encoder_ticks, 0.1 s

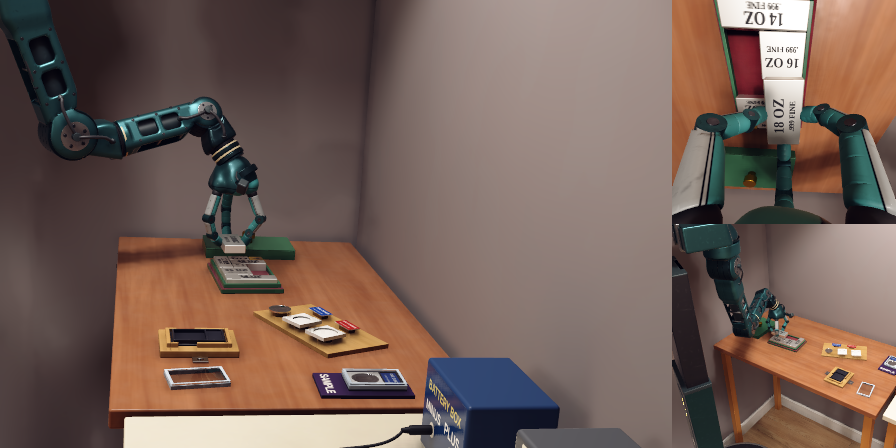R joints -46 13 91 -28 -76 -135, 409 272 935, -1 0 -100, -100 -2 1, 45, tips 0 -30 151, 25 14 151, -29 17 150. Torso joints 826. Base. Camera 1061 -1528 1393, -23 95 -21, 96 25 7
1521,2197,3085,1730,1187,514,45,0,-30,151,25,14,151,-29,17,150,826,0,0,2048

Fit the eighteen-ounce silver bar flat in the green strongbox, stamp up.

1586,2248,2995,1748,1251,483,30,1,1,136,-10,-13,124,-4,4,139,826,0,0,2048
